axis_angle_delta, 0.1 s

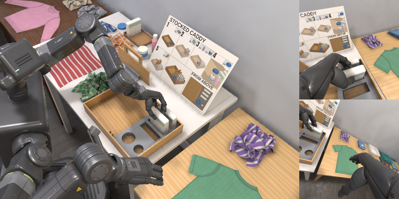R 358 -403 1076, 0 0 -100, 100 0 0, 96, tips 15 -12 123, 21 106 124, 4 106 125, -13 107 122, -28 104 102. L 533 -116 959, 14 -46 -88, -93 -38 5, 23, tips 15 -27 124, 24 -65 125, 7 -66 125, -10 -43 56, -22 -42 51. Base. Camera 281 -717 1805, 22 62 -76, 94 -33 1

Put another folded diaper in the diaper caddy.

right position: 0.1 0.0 0.0; rotation: -0.56 0.80 -0.22 0.1
left position: -0.1 -0.1 0.0; rotation: -0.12 0.99 0.03 0.9; gripper: 0.8; thumb: 0.1 -1.2 -0.3; index: -0.1 0.5 -0.1; middle: -0.1 0.6 -0.1; ring: 0.0 0.1 0.0; little: 0.0 0.0 0.0
base: 0.0 0.0 0.0
